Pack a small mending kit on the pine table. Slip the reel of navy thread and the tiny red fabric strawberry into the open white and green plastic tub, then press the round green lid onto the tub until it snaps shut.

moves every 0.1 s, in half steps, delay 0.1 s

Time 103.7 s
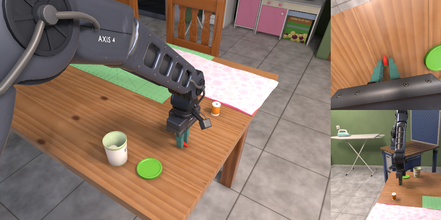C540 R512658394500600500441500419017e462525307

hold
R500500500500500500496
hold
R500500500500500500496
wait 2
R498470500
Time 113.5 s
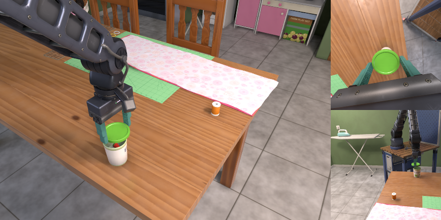C540 R465629377497600502441500419075e436489286

R491530507516500521500
R494524503
R496520504
R496512504
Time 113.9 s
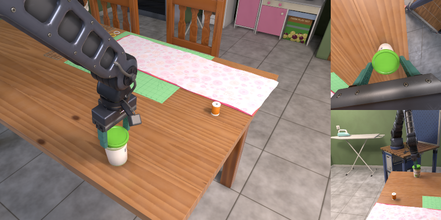C540 R464634378487599510441500419075e444490286

R496506504
R492500505
R492500505
R494502503495500494500
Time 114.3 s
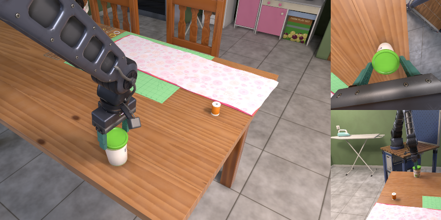C540 R463636379486599510441500419075e443491287

R498504502489500485500
R498506502484500479500
R500508500484500477500
R502508498
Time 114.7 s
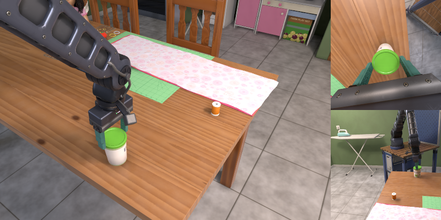C540 R462636379495600503441500419075e434494290

R504506496495500492500
hold
hold
hold
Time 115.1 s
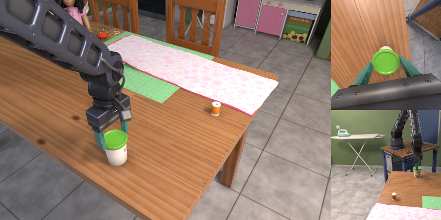C540 R463637379500600500441500419075e431495291

hold
R500508500
R500516500
R500524500
R500532500
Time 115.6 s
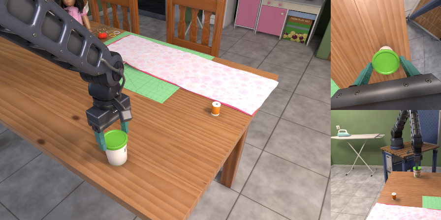C540 R463638379500600500441500419075e431495291

hold
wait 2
R500518498
R500506498
R500494498
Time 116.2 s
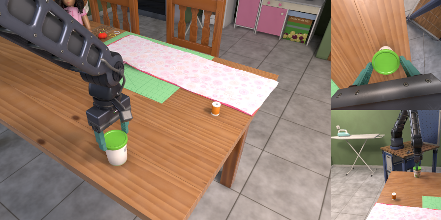C540 R463638379500600500441500419075e432495291

R500486498
R500484500
R500488500
hold
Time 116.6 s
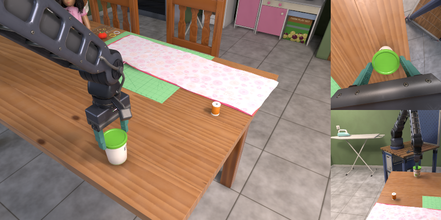C540 R463636379500600500441500419075e431494290

hold
hold
R500506500
R500512500500500500519
R500514500
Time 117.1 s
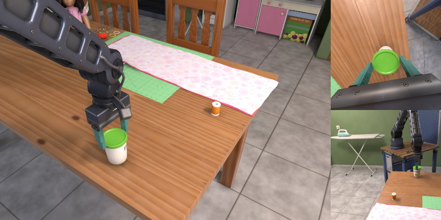C540 R463637379500600500441500419075e431494291

hold
hold
hold
hold
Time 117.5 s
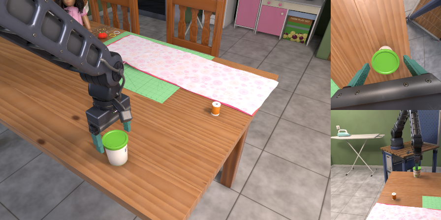C540 R463638379500600500441500419094e431495291

hold
R500476500
R500448500
R499418492
R497406482
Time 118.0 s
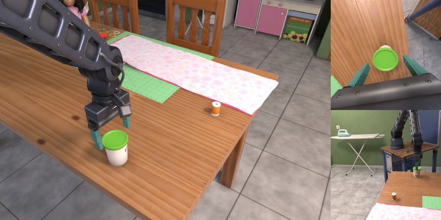C540 R463630378500600500441500419094e431491288

R495402467
R491408457
R491424457
R493444465
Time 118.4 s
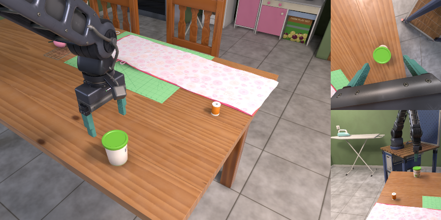C540 R461614372500600500441500419094e429481276

R498468480
hold
hold
hold
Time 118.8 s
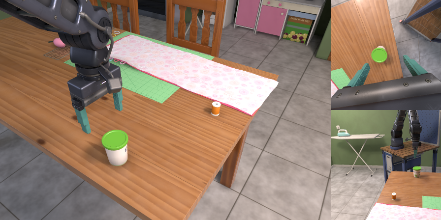C540 R461610369500600500441500419094e429478273

hold
hold
hold
hold
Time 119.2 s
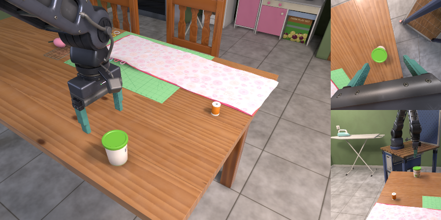C540 R461610369500600500441500419094e429478273

hold
hold
hold
hold
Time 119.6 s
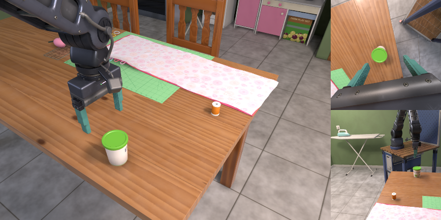C540 R461610369500600500441500419094e429478273

done
